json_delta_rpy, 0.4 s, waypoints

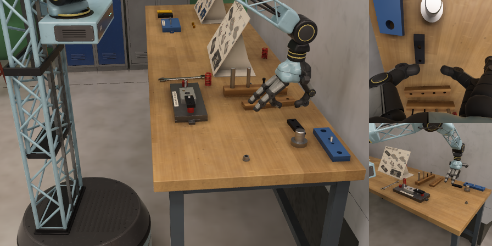R 843 -226 81, -6 0 -100, -98 -19 6, 46, tips 0 -36 157, 30 124 157, 0 33 160, -30 125 157. Base. Camera 517 -1674 775, -2 88 -47, 100 2 -1

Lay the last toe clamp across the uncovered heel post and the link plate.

{"arm": {"position": {"x": 34.2, "y": -9.5, "z": -49.2}, "rotation": {"roll": -0.7, "pitch": -0.7, "yaw": 0.5}, "thumb": {"thumb_x": 0.0, "thumb_y": -0.8, "thumb_z": 0.0}, "index": {"index_x": 0.0, "index_y": -0.1, "index_z": 0.0}, "middle": {"middle_x": 0.0, "middle_y": -0.2, "middle_z": -0.1}, "ring": {"ring_x": 0.0, "ring_y": 0.2, "ring_z": -0.2}}}
